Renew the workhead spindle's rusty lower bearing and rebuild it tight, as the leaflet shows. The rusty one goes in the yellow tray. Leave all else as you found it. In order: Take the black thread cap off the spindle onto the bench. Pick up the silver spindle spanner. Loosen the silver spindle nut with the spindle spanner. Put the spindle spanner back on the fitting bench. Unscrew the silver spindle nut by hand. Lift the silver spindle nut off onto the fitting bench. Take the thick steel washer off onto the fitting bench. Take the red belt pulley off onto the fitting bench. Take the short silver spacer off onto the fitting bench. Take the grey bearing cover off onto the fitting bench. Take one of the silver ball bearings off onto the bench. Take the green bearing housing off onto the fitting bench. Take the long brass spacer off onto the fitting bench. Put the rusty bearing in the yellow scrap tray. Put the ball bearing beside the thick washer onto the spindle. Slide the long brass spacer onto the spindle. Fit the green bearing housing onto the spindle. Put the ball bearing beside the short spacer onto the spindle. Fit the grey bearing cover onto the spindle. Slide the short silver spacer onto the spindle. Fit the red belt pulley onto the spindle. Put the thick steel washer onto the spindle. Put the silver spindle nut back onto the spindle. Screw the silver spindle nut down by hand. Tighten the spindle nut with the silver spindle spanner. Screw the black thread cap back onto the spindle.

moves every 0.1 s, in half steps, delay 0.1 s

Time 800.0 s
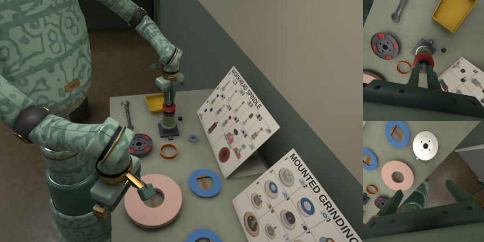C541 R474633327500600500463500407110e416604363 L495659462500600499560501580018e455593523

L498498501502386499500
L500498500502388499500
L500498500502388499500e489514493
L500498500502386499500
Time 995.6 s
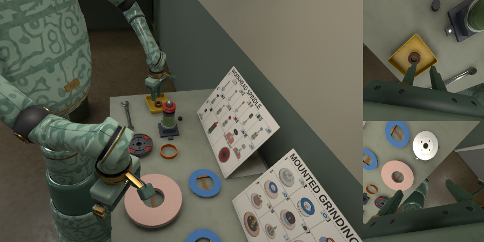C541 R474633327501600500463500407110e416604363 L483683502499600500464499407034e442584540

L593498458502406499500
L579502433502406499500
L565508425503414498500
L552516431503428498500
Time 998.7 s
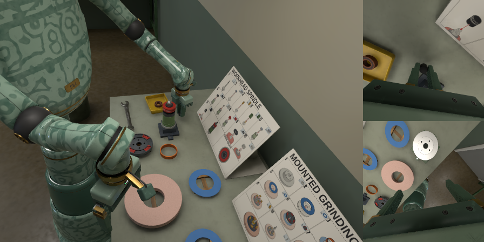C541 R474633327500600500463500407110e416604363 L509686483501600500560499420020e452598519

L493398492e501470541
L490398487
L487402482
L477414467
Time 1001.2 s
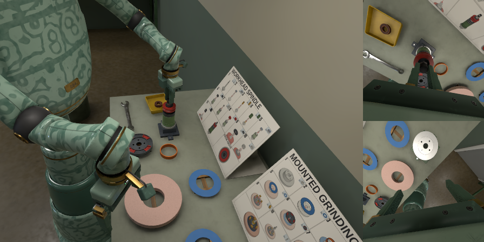C541 R474633327500600500463500407110e416604363 L495657462500600500561500420020e454595522

L500512500
L500510500
L500506500
L500502500
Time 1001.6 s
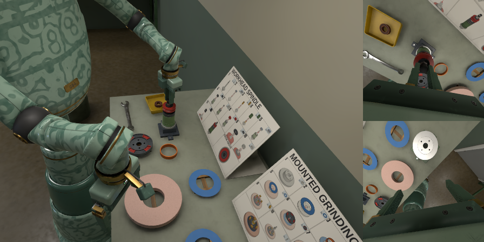C541 R474633327501600500463500407110e416604363 L495657462501600500560500420020e454595522

L500498500
L500494500
L500492500
hold
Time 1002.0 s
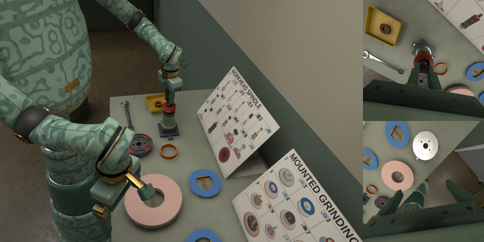C541 R474633327500600500463500407110e416604363 L495657462500600500560500420020e454595522

hold
L500496500500500500530
L500494500500500500540
L498472501500500500540
L496450500500500500540
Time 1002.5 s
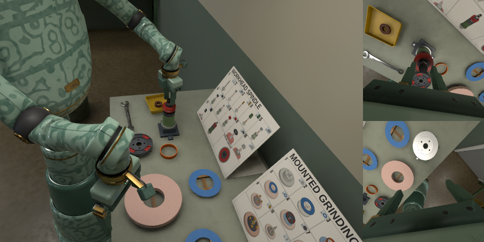C541 R474633327501600500463500407110e416604363 L495655462500600500560500420062e454593523

L481436495500500500540
L461436488501500502519
L434452478
L409472470e494504501
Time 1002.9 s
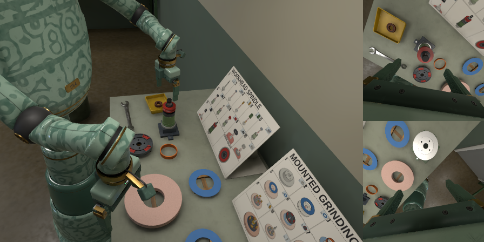C541 R474633327500600500463500407110e416604363 L489642460501600500561499420110e457589526

L400484468e488514495
L406490469e491516489
L426492476
L448494482
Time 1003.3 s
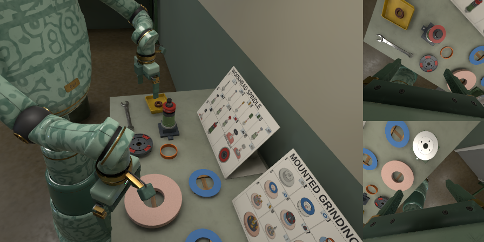C541 R474633327500600500463500407110e416604363 L469638454501600500560499420110e455591525

L473498490
hold
hold
hold
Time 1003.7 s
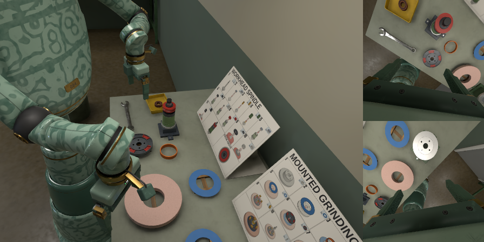C541 R474633327500600500463500407110e416604363 L465638452500600500560500420110e455592524

hold
hold
hold
hold
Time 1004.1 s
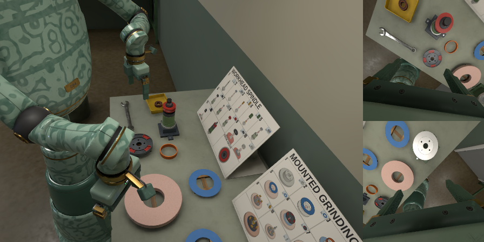C541 R474633327500600500463500407110e416604363 L464638452500600500560500420110e455592524

hold
hold
hold
hold
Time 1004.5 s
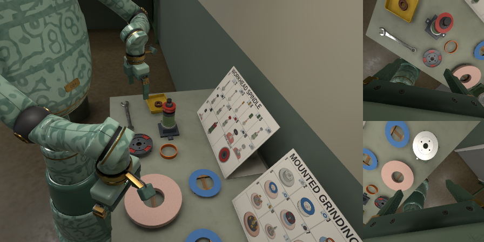C541 R474633327500600500463500407110e416604363 L465638452500600500560500420110e455592524

done
